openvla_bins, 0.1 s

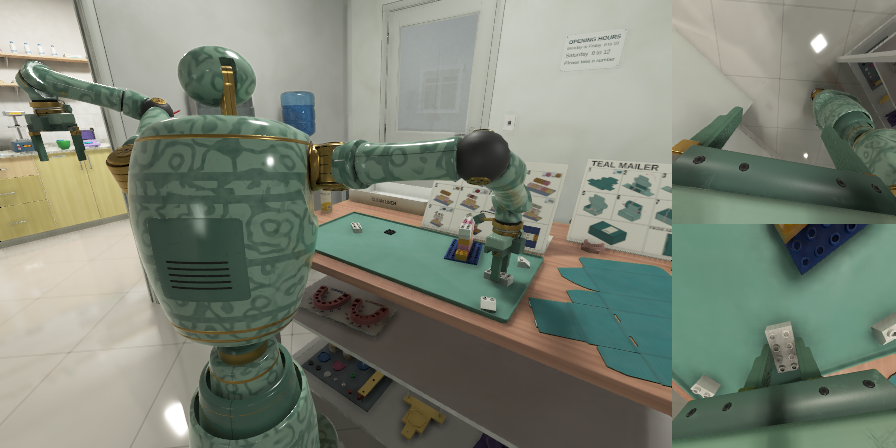R 437 134 851, 3 94 35, 78 -24 58, 30. L -811 -199 939, 2 94 34, 100 0 -7, 110. Base. Camera 453, -2 -94 -34

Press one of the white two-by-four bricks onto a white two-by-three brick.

128 128 128 129 128 128 47 128 128 128 128 128 128 255 128 128 128
